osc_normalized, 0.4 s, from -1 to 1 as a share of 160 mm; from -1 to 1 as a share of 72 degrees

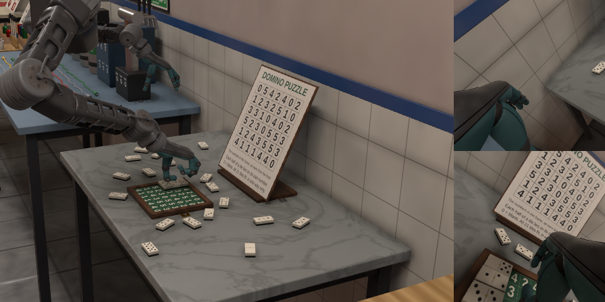R 318 -304 46, 13 1 -99, 98 17 13, 18, tips 17 23 106, 17 70 108, 7 43 73, -10 40 65. L 295 352 155, 0 0 -100, -100 0 0, 96, tips 15 12 123, 21 -106 124, 4 -106 125, -13 -107 122. Camera 166 -2021 755, 15 93 -34, 99 -15 2

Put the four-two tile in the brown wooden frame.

[0.451, -0.393, -0.019, -0.006, 0.159, -0.215, 0.62, 0.000, 0.000, 0.000, 0.000, 0.000, 0.000, 0.000, 0.000, 0.000, 0.000, 0.000, 0.000, 0.000, 0.000, 0.000, 0.000, 0.000, 0.000, -1.00, 0.000, 0.000, 0.000, 0.000, 0.000, 0.000, 0.000, 0.000, 0.000, 0.000, 0.000, 0.000]
